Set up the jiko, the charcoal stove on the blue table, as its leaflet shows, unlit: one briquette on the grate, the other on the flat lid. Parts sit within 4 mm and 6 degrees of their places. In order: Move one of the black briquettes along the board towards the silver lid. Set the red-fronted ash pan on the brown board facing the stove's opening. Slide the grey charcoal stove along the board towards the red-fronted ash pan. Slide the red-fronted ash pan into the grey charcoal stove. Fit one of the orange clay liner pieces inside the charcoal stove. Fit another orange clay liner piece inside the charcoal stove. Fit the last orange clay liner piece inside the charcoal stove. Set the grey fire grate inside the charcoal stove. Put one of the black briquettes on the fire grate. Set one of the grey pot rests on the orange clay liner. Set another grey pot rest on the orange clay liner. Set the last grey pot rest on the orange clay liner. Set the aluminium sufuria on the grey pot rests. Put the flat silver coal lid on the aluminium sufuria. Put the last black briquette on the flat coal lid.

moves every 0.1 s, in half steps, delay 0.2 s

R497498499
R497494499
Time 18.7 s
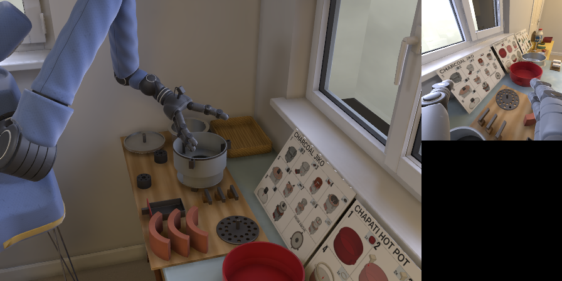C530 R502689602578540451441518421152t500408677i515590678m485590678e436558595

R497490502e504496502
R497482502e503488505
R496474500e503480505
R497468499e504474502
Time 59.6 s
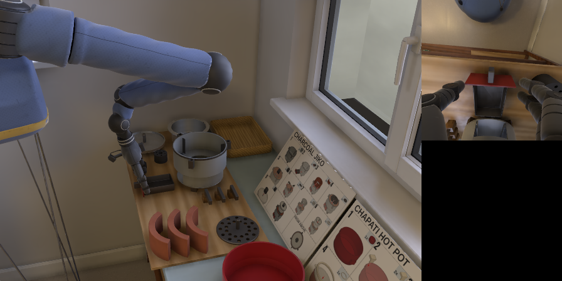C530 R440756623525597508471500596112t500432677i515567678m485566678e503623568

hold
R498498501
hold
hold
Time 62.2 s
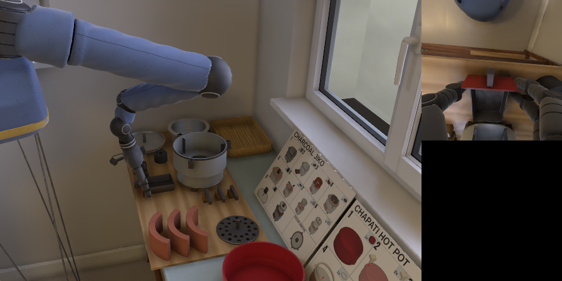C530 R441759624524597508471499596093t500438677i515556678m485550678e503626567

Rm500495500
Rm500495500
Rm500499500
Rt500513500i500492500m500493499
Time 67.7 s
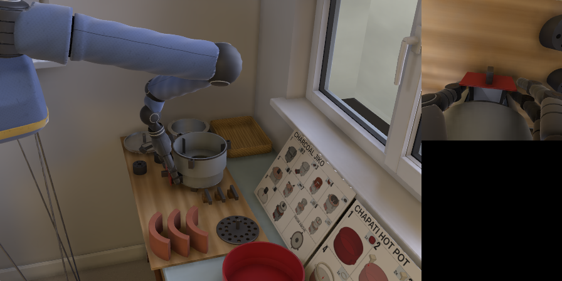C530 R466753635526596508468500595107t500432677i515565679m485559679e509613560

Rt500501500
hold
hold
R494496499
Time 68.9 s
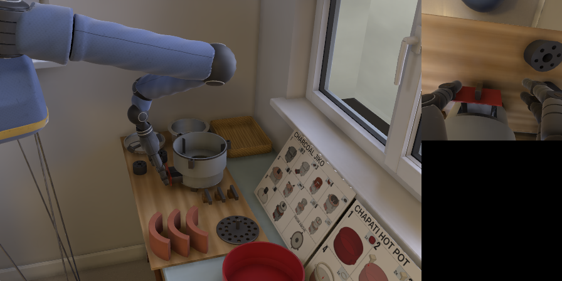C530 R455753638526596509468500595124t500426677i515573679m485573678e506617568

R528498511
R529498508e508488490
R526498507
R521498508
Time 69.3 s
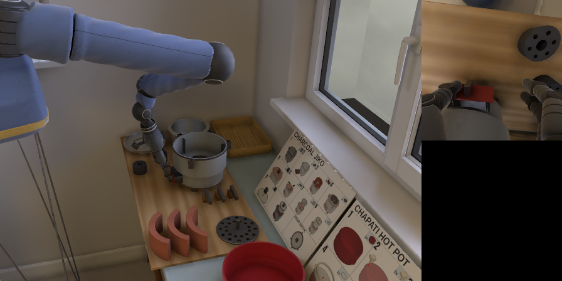C530 R460753643526596508468500595124t500426677i515573679m485573678e505616570

R512498504
Rt500501500
hold
hold
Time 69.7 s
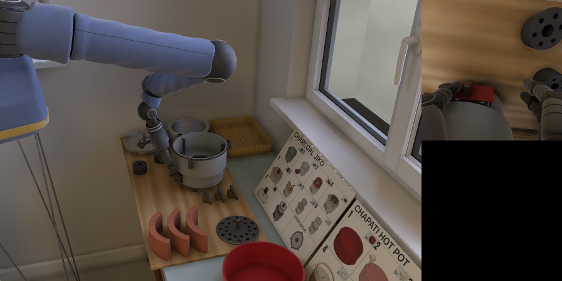C530 R463753644526596508468500595124t500426677i515573679m485573678e506615569

R490476495t500508500i500493500m500492500
R484452489t500512500i500489500m500488500
R484420486506500501500i500489500m500488500e519452478
R488398484511500503500t500506500i500489500m500488500
R497384473521506503500t500504500i500489500m500488500
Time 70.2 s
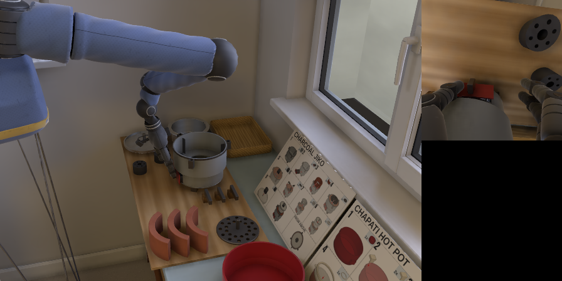C530 R461747643525596509468499595107t500435677i515565678m485564678e508609567

R508386457528516506500t500504500i500489500m500488500e545442375
R520404431529530508500t500507500i500489500m500488500e541440359
R525430409526542512500t500508500i500488500m500488500e529452347
R529458392520552513500t500509500i500488500m500488500e518476345
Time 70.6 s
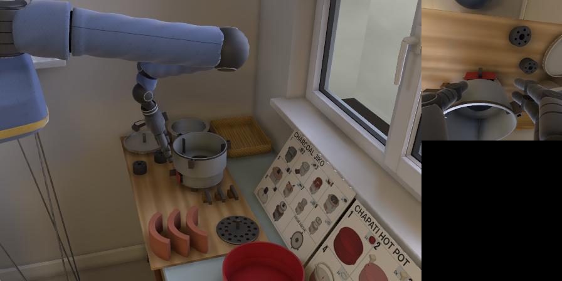C530 R462726637524595521473486595090t500440677i515553678m485552678e515599552

R533476383513560513500t500509500i500488500m500488500e507492354
R533492376509562511500t500511500i500487500m500488500e500500361
R533500376509562511500t500512500i500488500m500494500e492498359
R532506374506564510500t500512500i500494500m500495500
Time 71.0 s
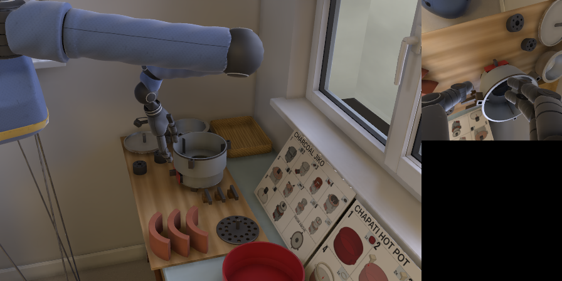C530 R469715612525593526516470594063t500452677i515538679m485536678e519592515

R535504374506564510500t500512500i500496500m500496500
R534506377507562507500t500502499i500497499m500498499e471500355
R534510377507562507500t500508498i500491498m500491498e463494358
R533516383502560515500t500505500i500499500m500499500e457490367
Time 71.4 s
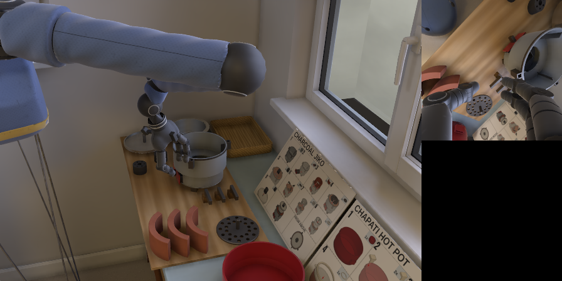C530 R476716589528594520554467578042t500465677i515529679m485530678e517593494

R531526388498558523500t500509498i500495498m500495499e456488377
R529542404491550531500t500499501i500504501m500503501e462492406
R523556424488540538500t500499501e471502435
R515558455491526534500i500504501e485510472
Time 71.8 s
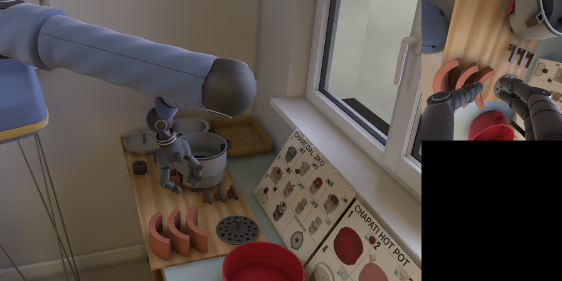C530 R484721563524596511585474546030t500472676i515524677m485525677e509591467

R507548481493512526500
R501528497495502515500
hold
hold
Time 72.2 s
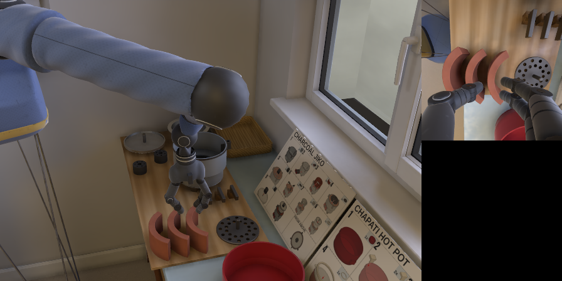C530 R488733552502600501596498528034t500471677i515527678m485527678e506592460

hold
hold
hold
R498512501
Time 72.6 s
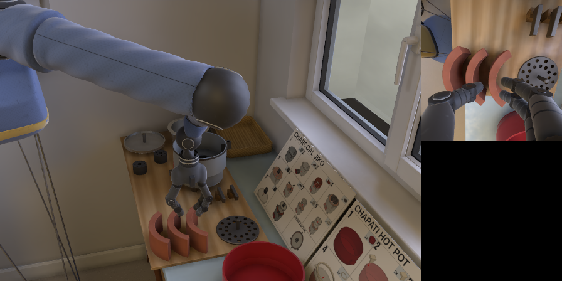C530 R487734552500600500596500528034t500471677i515528678m485527678e506593460

R498526501500502500500
R498536501
R499538503
R497534499
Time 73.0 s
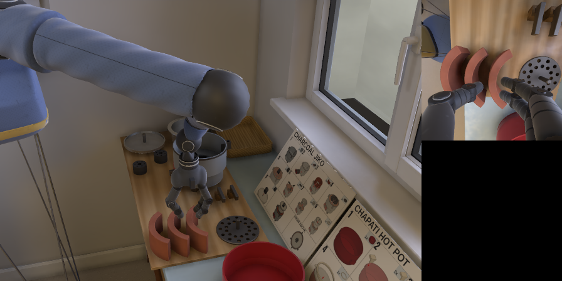C530 R487737552499600500596501528034t500471677i515528678m485527678e507594461

R498526501e500510504
R496514500
hold
hold
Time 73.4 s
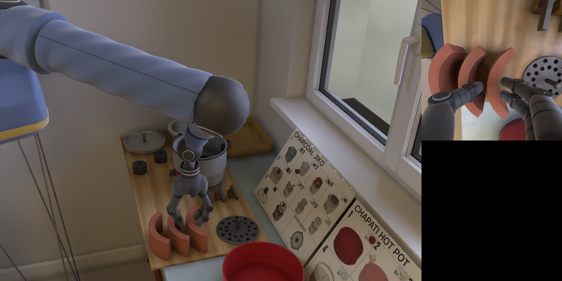C530 R488745552499600500596501527034t500471677i515528678m485527678e507598464

hold
hold
Rt500504500i500496500m500496500
Rt500505500i500495500
Rt500505500m500496500
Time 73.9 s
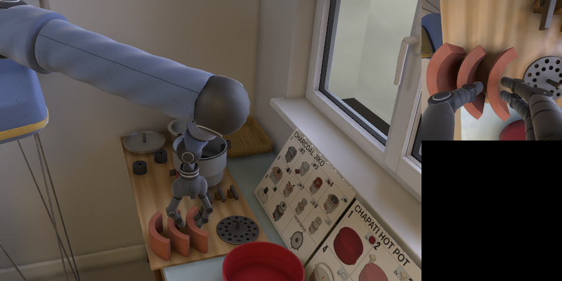C530 R488746552500600500596500527034t500471677i515528678m485527678e507598464

Rt500505500i500495500m500496500
Rt500505500i500495500m500496500
Rt500505500i500495500m500496500
Rt500502500i500500499m500501500
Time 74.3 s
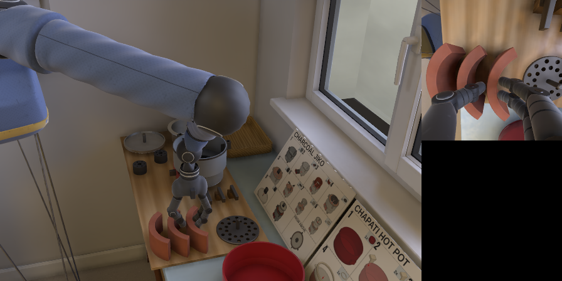C530 R488746552500600500596500527022t500477677i515522678m485522678e507598464

Rt500509497i500493498m500494498
Rt500518492i500486495m500486495
Rt500525488i500479492m500480492
R498492501
R497472502t500525488i500480492m500480492
R499448506500496500500
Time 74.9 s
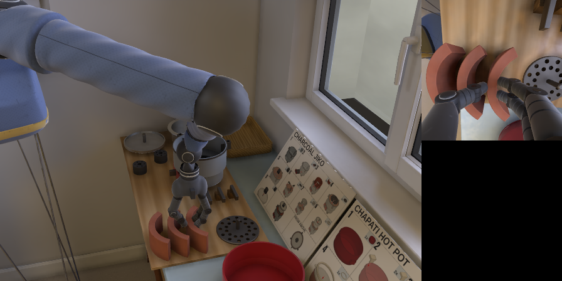C530 R488746552500600500596500527016t500481676i515520678m485520677e507598464

R502418518500488500500t500524489i500479492
R506394532500476500500e509446506
R513386555499456498500
R520394577499440498500
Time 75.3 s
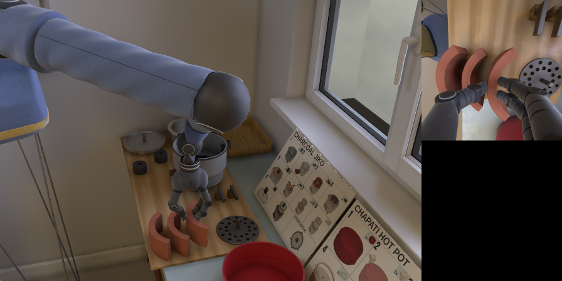C530 R488737553499600500595500531016t500481676i515520678m485520677e507594462

R525412596498428501500e533454576
R529424602498420501500e535452589
R528434605500418500500e530458592
R526442602500418500500e526466590
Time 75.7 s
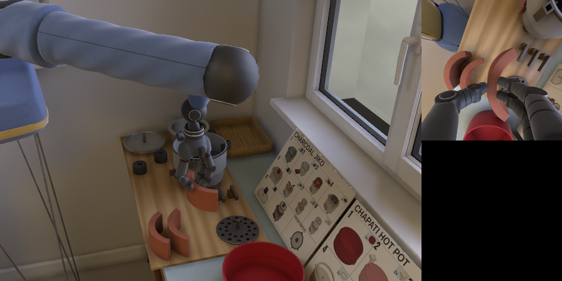C530 R492716567500600500575500566016t500481676i515520678m485520677e512583473

R526444602502418499500e520460589
R526448602502418499500e517458591
R526448602501418497500
R526450602501418497500
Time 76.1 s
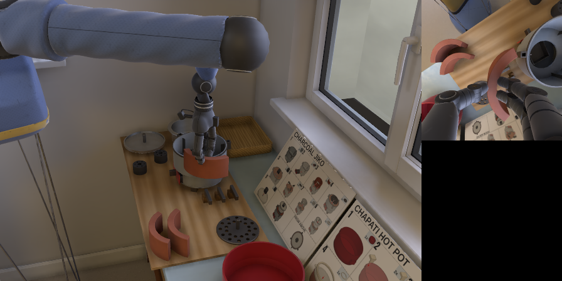C530 R498704589499600500524500597016t500481676i515520678m485520677e518574493

R526458597500420500500
R523470594500424500500e503474583
R522494588502430499500e500482583
R518520574502440499500e498500577
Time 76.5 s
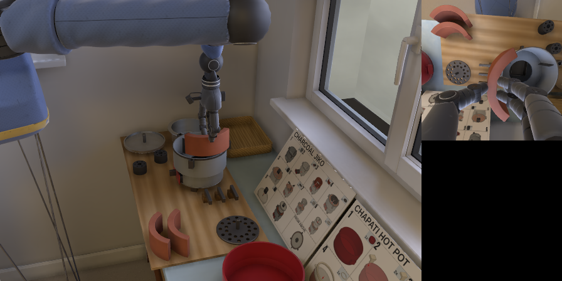C530 R505695613499600499459500591016t500481676i515520678m485520677e520565518

R512534545502462499500
R502536518502484499500
R498522501
hold
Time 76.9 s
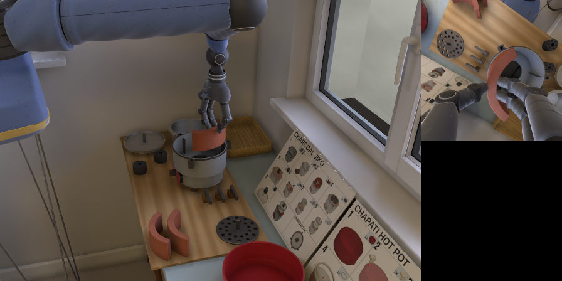C530 R509699626500600499430500571016t500481676i515520678m485520677e520565529

hold
R494494501
hold
hold
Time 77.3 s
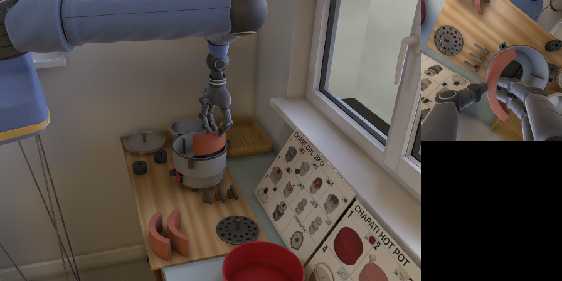C530 R509702626500600500429500570016t500481676i515520678m485520677e520568530

hold
hold
hold
hold
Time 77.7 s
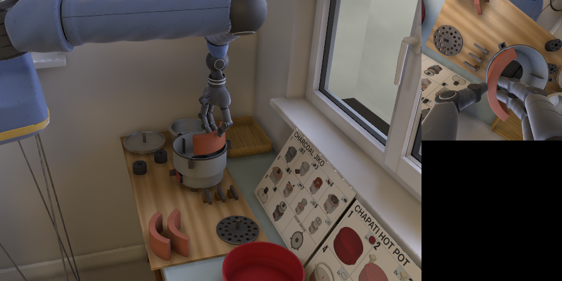C530 R509702626500600500429500570016t500481676i515520678m485520677e520568530

R497494499
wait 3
R498500501502500503500t500523489i500478490
R502506503503498508500
R503512501
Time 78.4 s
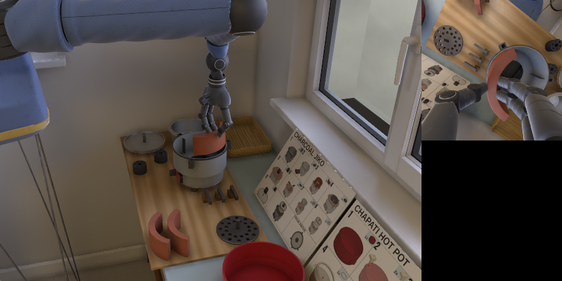C530 R509703626499600501429499570016t500481676i515520678m485520677e520568529

R498512501501500502500
R496510500
R498504501
R500502500
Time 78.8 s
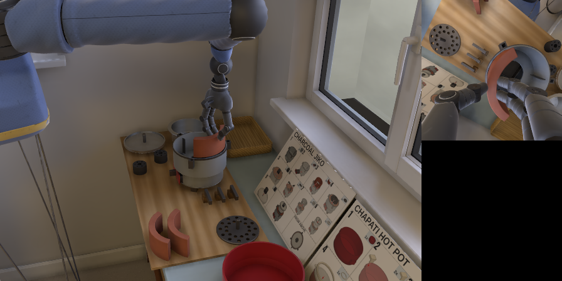C530 R509706626496600501428497570016t500481676i515519678m485520677e520571529

R499504498
R499508498
R497512499
R497522499
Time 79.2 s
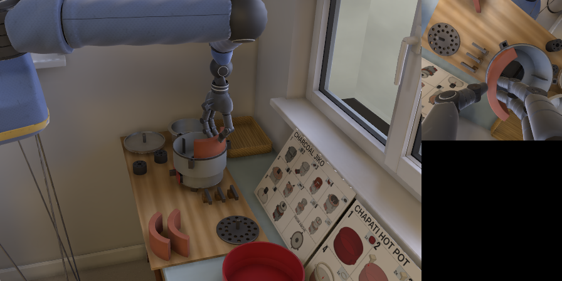C530 R510708626497600501428497570016t500481676i515519678m485520677e520572529

R496530500
R496534500e501524509
R497534502
R497528502
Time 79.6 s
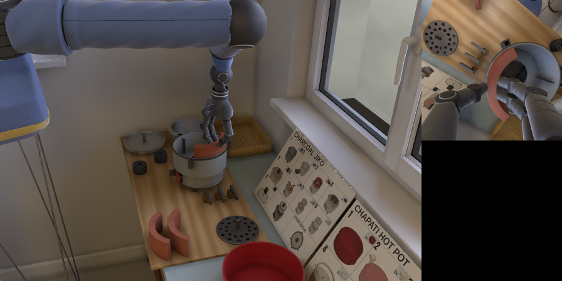C530 R510714626496600501428497570016t500481676i515519678m485520677e520576530

R497520499
R498508501
R497504499
hold
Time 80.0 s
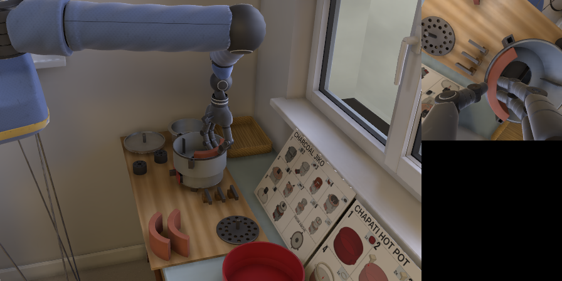C530 R510721626497600501428497570016t500481676i515519678m485520677e520580531

hold
hold
R497498502t500512496i500489496m500490497
R497496502t500499500i500499500m500499500
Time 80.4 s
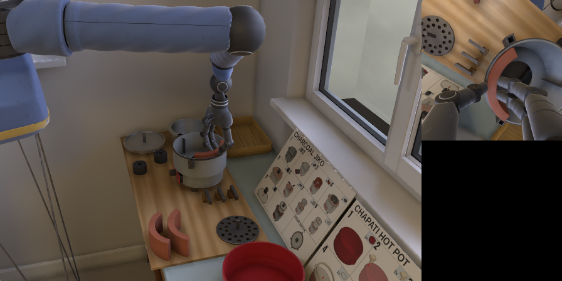C530 R510722626497600501428497570016t500481676i515519678m485520677e520581531

Rt500498500i500501500m500501500
R497492499t500498500i500502500m500502500
R497492499t500497499i500504499m500504499
R497490499t500495500i500505500m500504500
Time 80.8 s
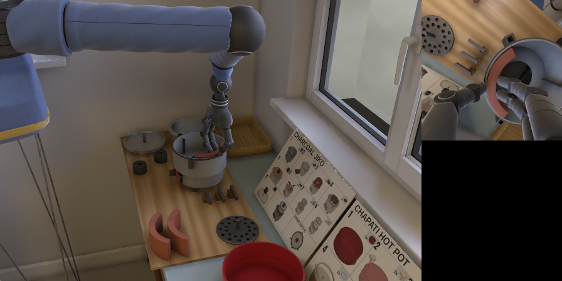C530 R510721626497600501428497570019t500479676i515521678m485521678e520581531

R496474498t500495500
R492460491499496498500e501474490
R474460462505486490500
R452472431511476479500m500501500
